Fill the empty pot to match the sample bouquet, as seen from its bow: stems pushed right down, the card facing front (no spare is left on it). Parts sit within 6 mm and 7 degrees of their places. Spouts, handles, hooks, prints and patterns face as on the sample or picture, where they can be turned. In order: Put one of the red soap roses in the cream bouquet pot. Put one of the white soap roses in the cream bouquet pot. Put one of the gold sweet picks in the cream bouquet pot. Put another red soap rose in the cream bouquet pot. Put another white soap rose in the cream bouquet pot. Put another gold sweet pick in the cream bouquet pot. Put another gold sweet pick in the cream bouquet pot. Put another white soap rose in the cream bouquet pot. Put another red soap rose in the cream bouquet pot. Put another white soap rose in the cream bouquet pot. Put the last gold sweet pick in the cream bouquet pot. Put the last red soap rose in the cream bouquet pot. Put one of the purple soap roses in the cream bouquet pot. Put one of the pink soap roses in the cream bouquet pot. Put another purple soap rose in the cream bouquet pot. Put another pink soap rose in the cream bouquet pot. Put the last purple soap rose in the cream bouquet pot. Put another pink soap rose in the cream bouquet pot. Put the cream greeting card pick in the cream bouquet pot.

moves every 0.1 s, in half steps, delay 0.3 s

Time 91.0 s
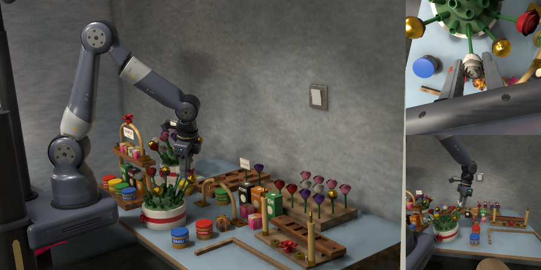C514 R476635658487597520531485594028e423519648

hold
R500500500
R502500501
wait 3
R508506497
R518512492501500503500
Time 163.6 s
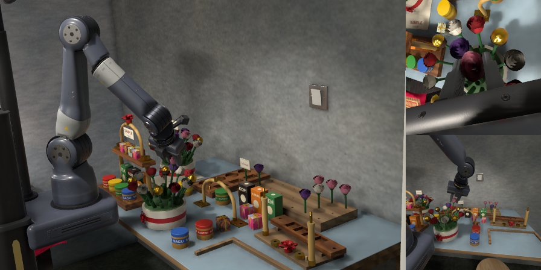C514 R469626667513578562582527450028e410515644

R497508501498500499500
R497510501
R497510501
R497510501501500498500
R497510501
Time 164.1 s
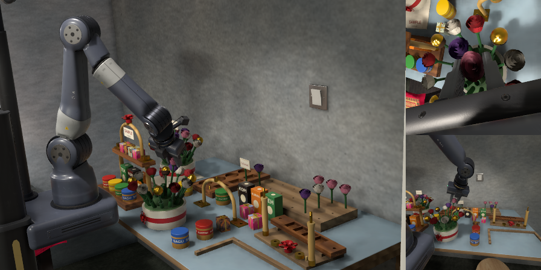C514 R469627667513578561583526450028e410515644

R497510501
R497510501
R497510501
R497512501
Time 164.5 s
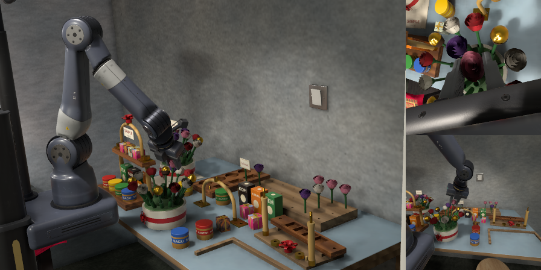C514 R468629667513578562583525450028e412516643

R497514503
R497514503
R499514502
R499514502
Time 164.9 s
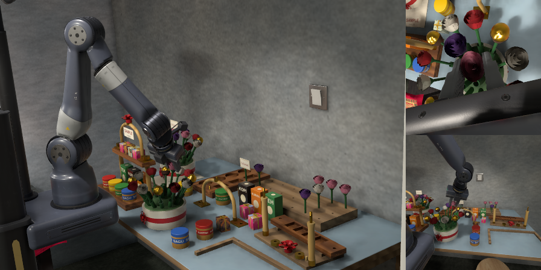C514 R468632667513577562583526450028e414517643

R497514501
R497514501498500499500
R497514501
R497514501
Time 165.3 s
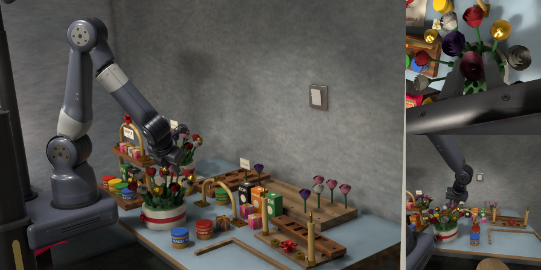C514 R467634668513577562583526450028e416517642

R497514501
hold
R500500500500500500500
hold
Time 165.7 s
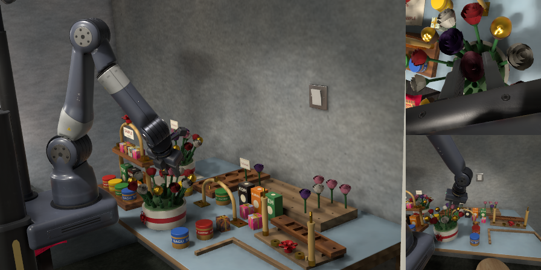C514 R467636668513577562583526450028e418518642

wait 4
R500498500498500499512
hold
hold
R499498497
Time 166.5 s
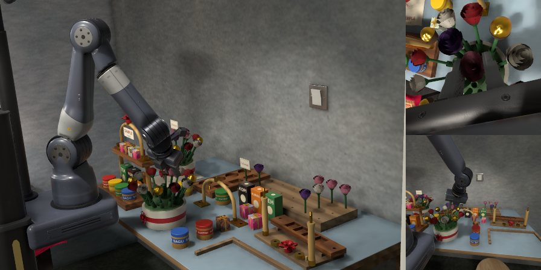C514 R467636668513577562583526450028e418518642

R499496497
R500496496
R497488490
R497476480
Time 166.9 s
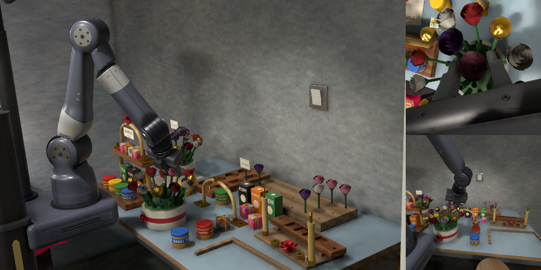C514 R467636668513578561583525450040e417517642

R507460466
R522452455498502499505
R556476466496504500500
R589504482494504500500
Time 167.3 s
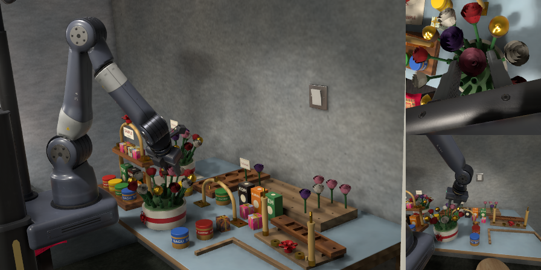C514 R466633665513578561583525450040e414517642

R602522491493506497500
R604524494493508497500
R603524496491508496500
R604526494491508496500
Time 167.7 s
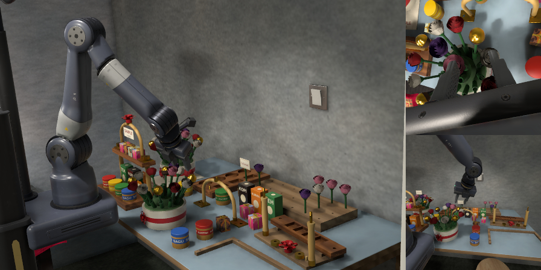C514 R478628658515580559582524447045e417517640

R602524493491508496500
R604524494491508496500
R602524493489508496500
R602524493489508496500
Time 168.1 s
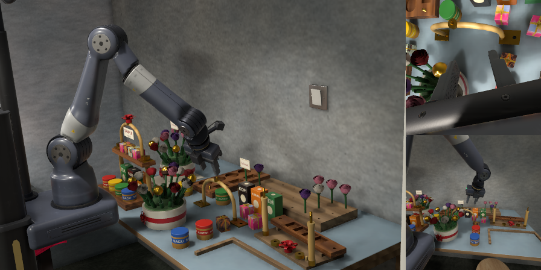C514 R501633657519583552579518442045e432524639

R604524494490508494500
R601524495491508494500
R599522494491508496500
R602522493491508496500
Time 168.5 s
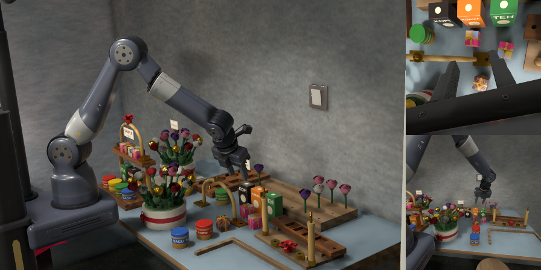C514 R523639655523586544576512436045e446533640

R602524493491508496500
R600524492493506497500
R590520495495506496500
R577516496495504496500
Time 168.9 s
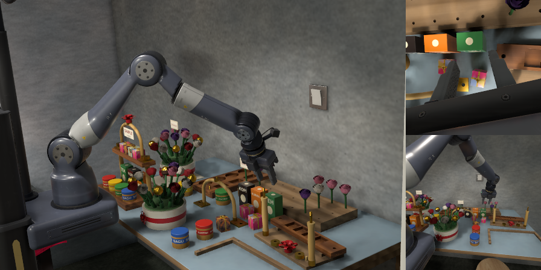C514 R546644653528589537573506431045e459546641

R555510498
R533506498496502499500
R514502497
hold
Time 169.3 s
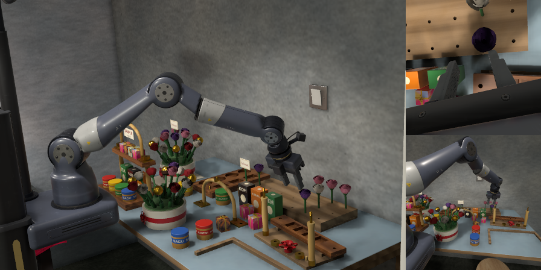C514 R566649652530590531570501428045e471563641

hold
hold
hold
hold
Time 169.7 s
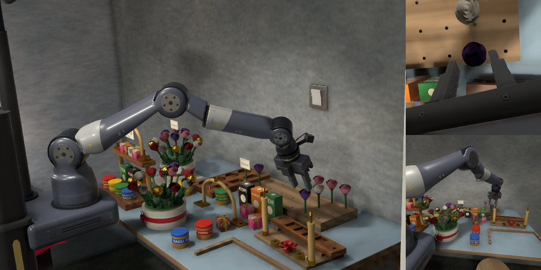C514 R571650652531590529569500428045e473569642

R496496500
hold
R496496500
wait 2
R503516503504500500500
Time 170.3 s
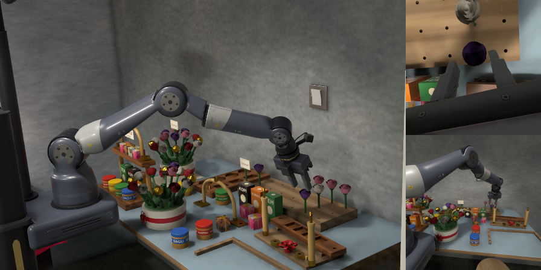C514 R571650652531590529569500428045e473569642

R510532506507500498500
R512540509
R511532511
R507524509
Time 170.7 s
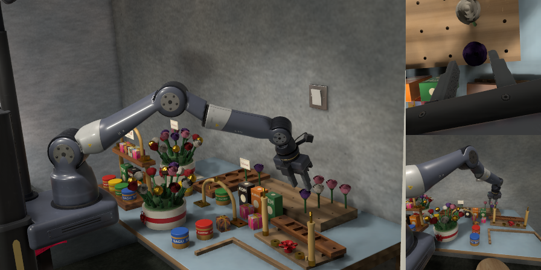C514 R571651652531590531569500428045e474570642

R502512505
hold
hold
R498498499500500500479
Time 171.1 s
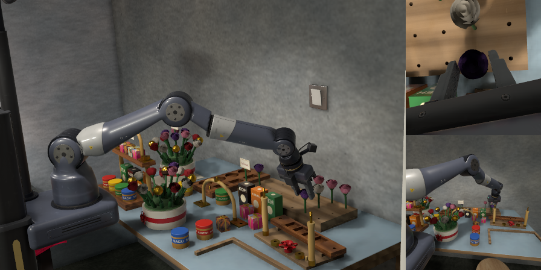C514 R574659654532589532569502428045e476577642

hold
hold
hold
hold
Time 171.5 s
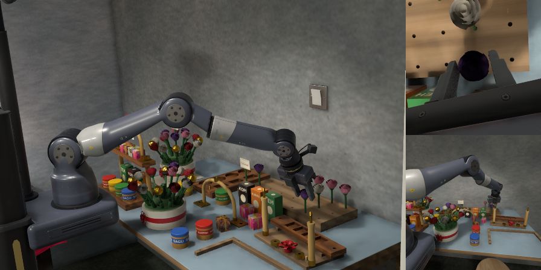C514 R574659654532589532569502428037e477578642

hold
hold
R497482501500500500495
R497462501
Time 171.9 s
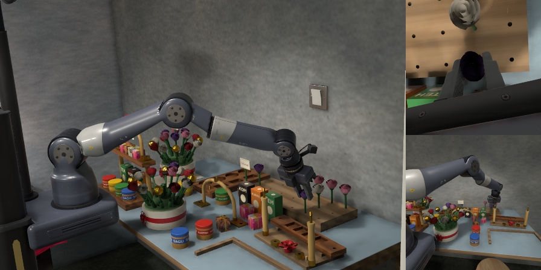C514 R574659654532589532569502428028e477578642

R498430499
R494408498503500499500
R483396495
R470396490504500501500
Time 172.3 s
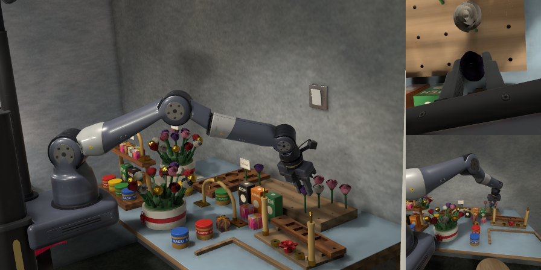C514 R574654654531589532569502428028e476576642

R453402483504500501500
R436414477504500500500
R423428472504500500500
R412442467506500500500
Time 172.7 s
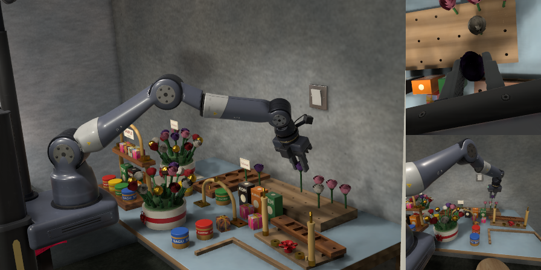C514 R570632653532589534569503428028e471563642

R406458467506500500500
R402468465
R399474468504498501500
R395478471506498500500
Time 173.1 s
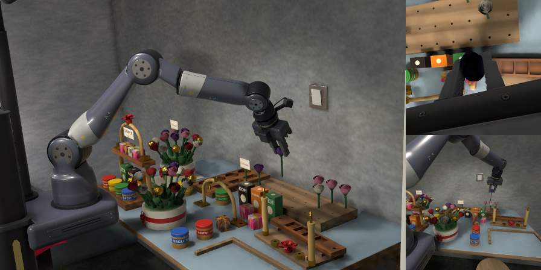C514 R552618646533587538569505428028e456543638

R393484477506500500500
R392486485506500502500
R393490494506500502500
R392494500506500500500
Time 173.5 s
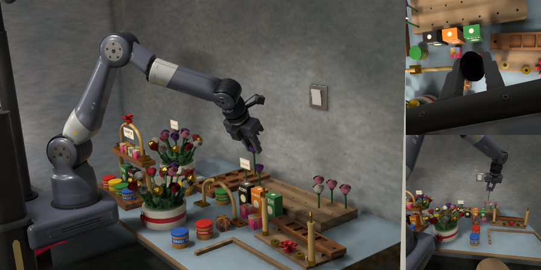C514 R530613640533585541569508428028e439529636

R391498508506500500500
R394502518506498502500
R396506528506498502500
R397508532506500500500
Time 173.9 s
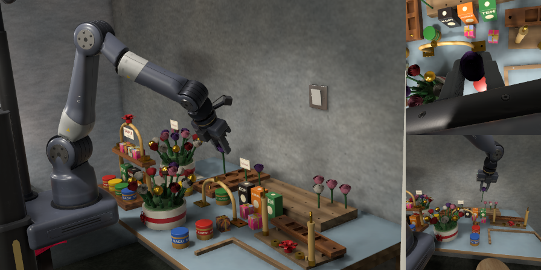C514 R506611639533583545569511428028e421519637

R397510537504500500500
R400512540504498501500
R401518543506498502500
R407528540
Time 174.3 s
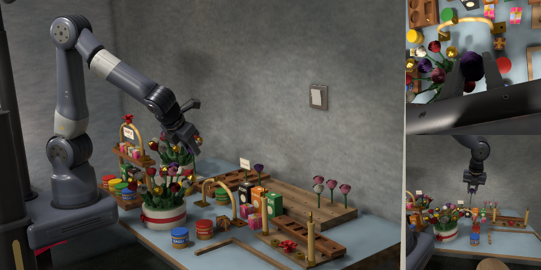C514 R480613647534581549569514429028e400514644

R424542539504500500500
R446552534
R469546524
R489530513
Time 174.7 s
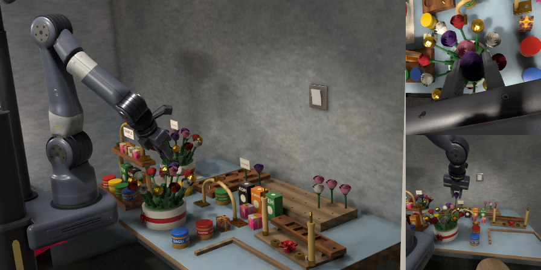C514 R461619656533579552569517430028e387513650

R497516503
R500504500502500501500
hold
hold
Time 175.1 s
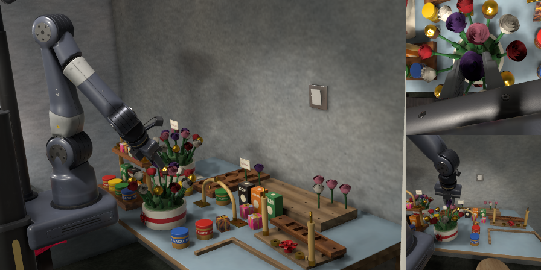C514 R456626660533579552569517430028e390513649

hold
hold
R503502499
R504502500
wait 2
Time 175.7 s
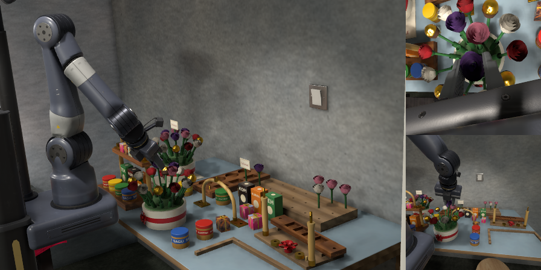C514 R457626660533578553569518430028e391513648

hold
R499502502
R499506504497500501500
R500510504
R500510504
R501510503
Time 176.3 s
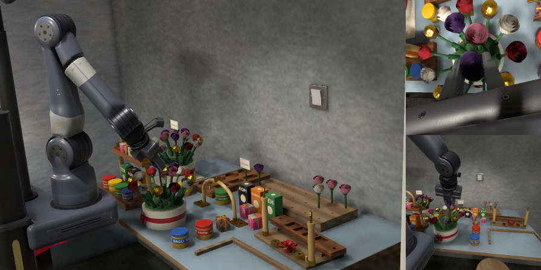C514 R457626660533578553569518430028e391513648

R499510502
R499510502
R501510503
R501512503
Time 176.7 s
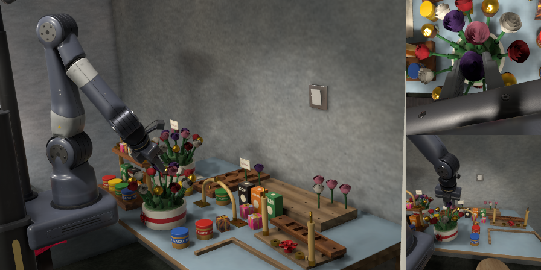C514 R457629661533579552569517430028e393513647

R499512502
R500512504
R500514504
R500514504
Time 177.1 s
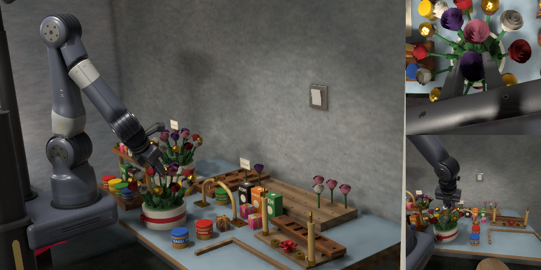C514 R457631661533579552569518430028e397513646

R501514503
R501514503
R500514504
R500514504
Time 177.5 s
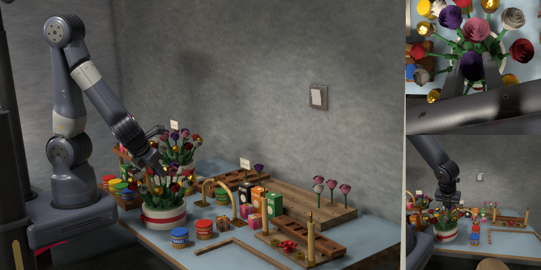C514 R457633662533579552569518430028e400514645

R501514503
R501514503
R499510502
R499500502
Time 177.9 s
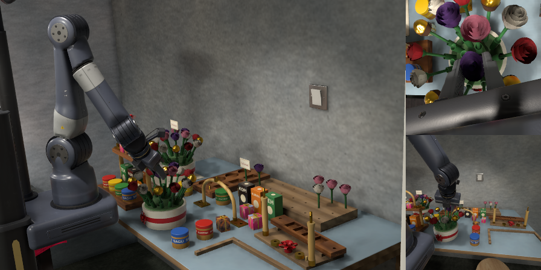C514 R457635662533579552569518430028e402514644

hold
hold
hold
hold
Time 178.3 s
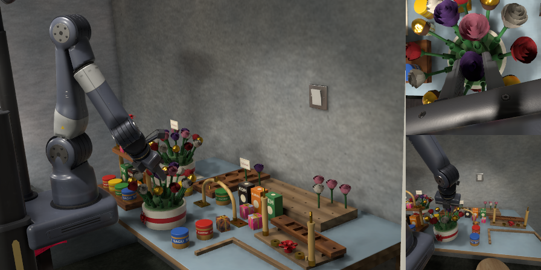C514 R457636662533579552569517430028e403514644

hold
R500498500500500500512
R498498499
hold
R499498497
hold
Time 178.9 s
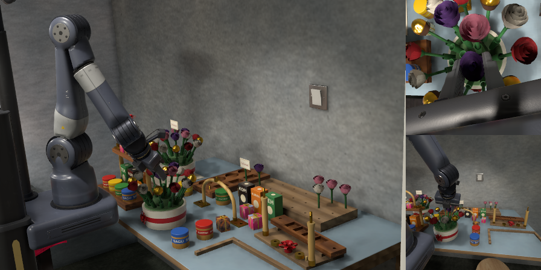C514 R457636662533579552569517430030e403514644

R499494497
R495486491
R492474482
R492454471
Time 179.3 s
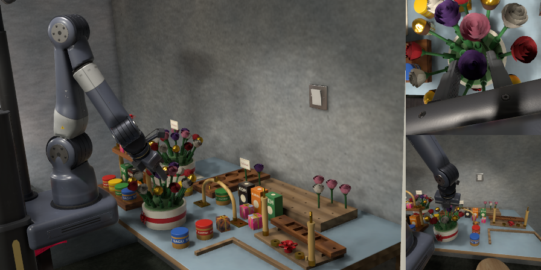C514 R457636662533579552569517430040e402514644

R503442465501502498505
R540460479
R582486498498504499500
R603506513497506497500
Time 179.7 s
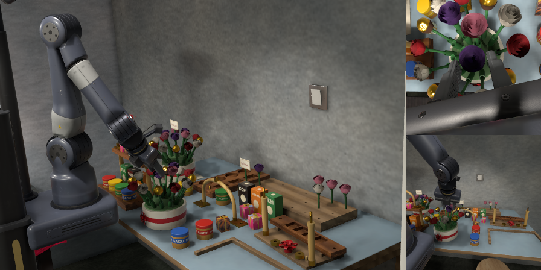C514 R455630658533579552569517430040e393513647

R600514518
R601518521499506497500
R603520522498508495500
R601518523498508495500
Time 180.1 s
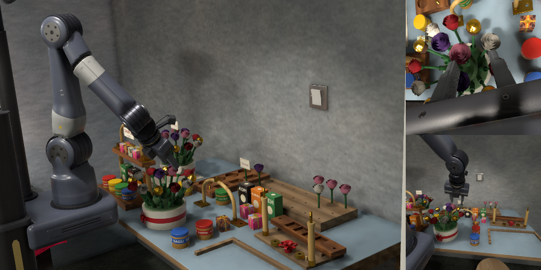C514 R472625657536579550567515427045e403514644

R601518523498506495500
R601520521498506495500
R600518520498508495500
R601518521498508495500
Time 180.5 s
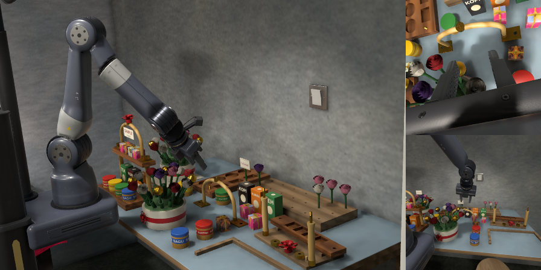C514 R495629662540579547564512424045e421519644

R601518521498508495500
R600518520498508495500
R600518520498508495500
R601518521498508493500
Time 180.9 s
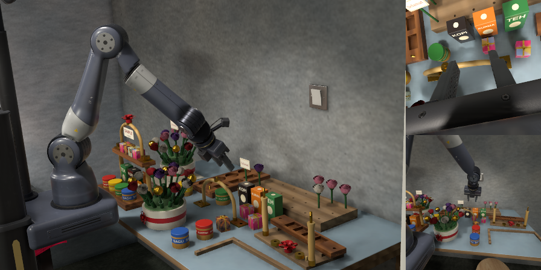C514 R514633666544579543561510421045e433524645

R601518521498506493500
R601518521498506495500
R600516520498508495500
R600516520498508495500
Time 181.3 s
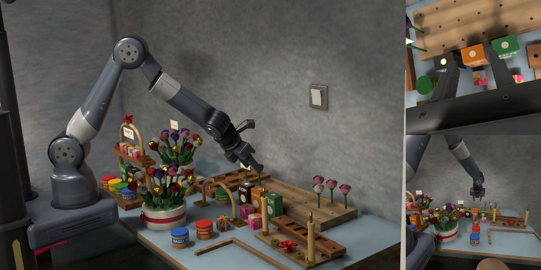C514 R536637670549578540557506418045e447533648

R597518521500506496500
R599520522500506496500
R596522523500506496500
R585528523498504495500
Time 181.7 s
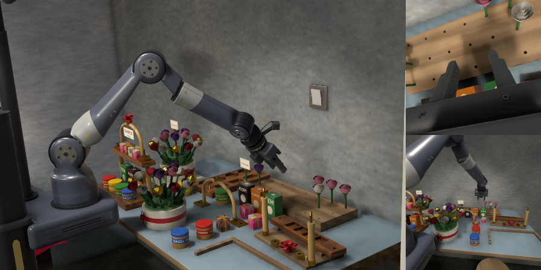C514 R559641675553577536553503415045e460546652

R569532521
R543526515499502497500
R522518509501502498500
R509508504501502498500
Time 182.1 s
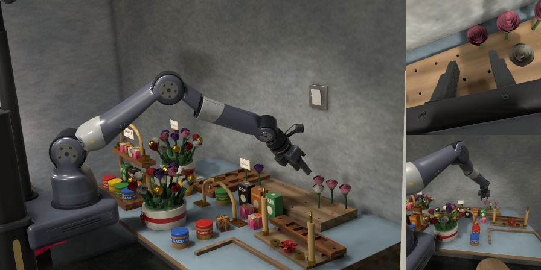C514 R580646680556576533549501413045e471564655

hold
hold
hold
hold
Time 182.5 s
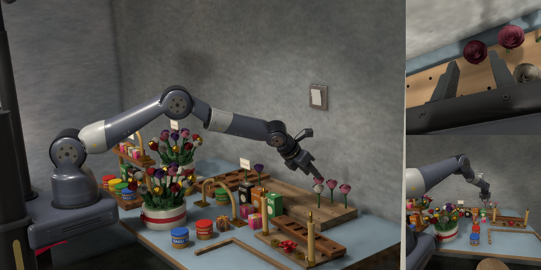C514 R587651682557576532548501412045e475574657

hold
R496496499
hold
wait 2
R509512504502500501500
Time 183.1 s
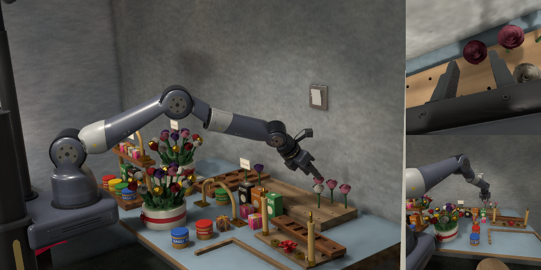C514 R586651682557576532548500412045e475574657

R520526508
R523532511
R520526510
R514518508
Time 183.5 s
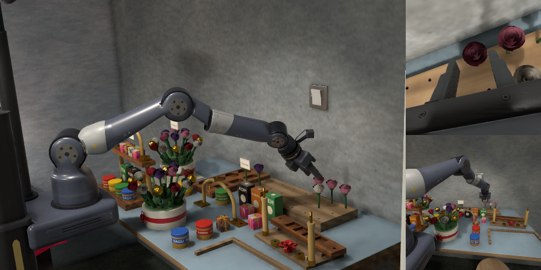C514 R589654682557576532548501412045e477579657

R507510505
R501504503
hold
hold
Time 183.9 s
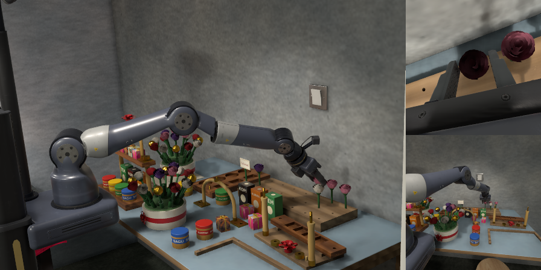C514 R592658684557576532548501412045e479587658

R498496499503500499479
hold
R499498497500500500500
hold
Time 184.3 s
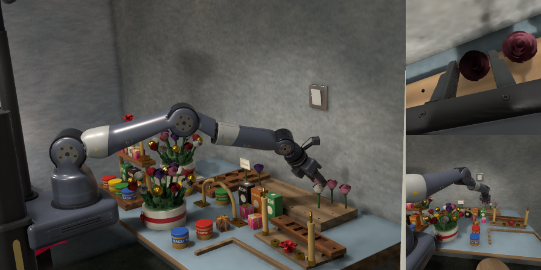C514 R593659685557575532548501412045e479589658

hold
hold
hold
R498484499
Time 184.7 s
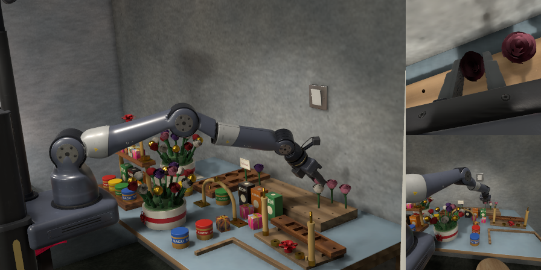C514 R593659684557575533548502412028e479589658

R497464501500500500494
R495432502500496500500
R490412504497492501500
R470404510497486501500
R447412520499480504500
